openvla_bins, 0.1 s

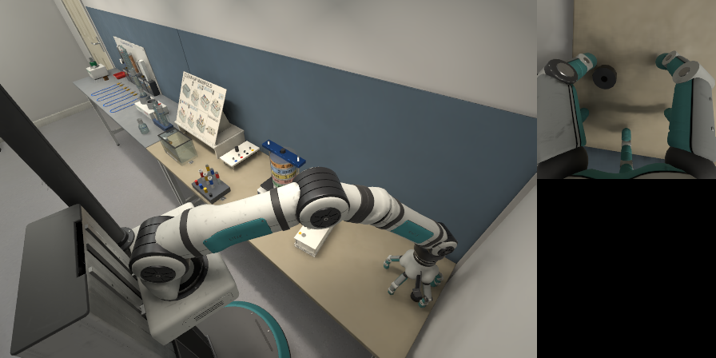R 468 339 849, 8 72 69, -15 -68 72, 134, tips 0 -76 146, 71 -23 147, 44 61 146, -44 60 146, -71 -23 147. Base. Camera 1696, -9 -72 -69

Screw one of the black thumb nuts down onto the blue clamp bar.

128 129 128 128 128 128 217 128 128 128 128 128 128 128 128 128 128 128 128 128 128 128 128 128 128
